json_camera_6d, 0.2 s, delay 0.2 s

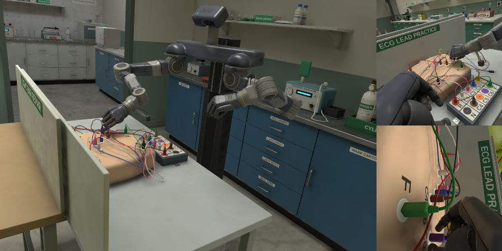R -382 20 1325, -77 63 12, -2 15 -99, 11, tips 15 29 124, 15 66 126, 6 42 73, -10 40 66, -21 40 58. L 103 -42 1169, -35 62 70, 94 23 26, 11, tips 15 -28 125, 15 -65 126, 7 -43 74, -10 -41 66, -21 -39 60. Base. Camera 590, 10 -94 -33
{"right": {"position": [-0.382, 0.020, 1.325], "rotation": [0.639, 0.762, 0.103, -0.024, 0.154, -0.988], "gripper": 0.011, "thumb": [0.015, 0.029, 0.124], "index": [0.015, 0.066, 0.126], "middle": [0.006, 0.042, 0.073], "ring": [-0.010, 0.040, 0.066], "little": [-0.021, 0.040, 0.058]}, "left": {"position": [0.103, -0.042, 1.169], "rotation": [0.002, -0.748, 0.664, 0.938, 0.231, 0.257], "gripper": 0.011, "thumb": [0.015, -0.028, 0.125], "index": [0.015, -0.065, 0.126], "middle": [0.007, -0.043, 0.074], "ring": [-0.010, -0.041, 0.066], "little": [-0.021, -0.039, 0.060]}, "base": [0.000, 0.000, 0.000]}

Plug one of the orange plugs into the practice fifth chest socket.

{"right": {"position": [-0.370, -0.002, 1.321], "rotation": [0.647, 0.758, 0.088, -0.043, 0.151, -0.988], "gripper": 0.010, "thumb": [0.014, 0.028, 0.124], "index": [0.015, 0.066, 0.125], "middle": [0.006, 0.043, 0.074], "ring": [-0.010, 0.040, 0.065], "little": [-0.021, 0.039, 0.059]}, "left": {"position": [0.103, -0.042, 1.169], "rotation": [0.003, -0.748, 0.664, 0.938, 0.231, 0.257], "gripper": 0.011, "thumb": [0.015, -0.029, 0.125], "index": [0.015, -0.065, 0.126], "middle": [0.007, -0.043, 0.074], "ring": [-0.010, -0.041, 0.066], "little": [-0.022, -0.039, 0.060]}, "base": [0.000, 0.000, 0.000]}
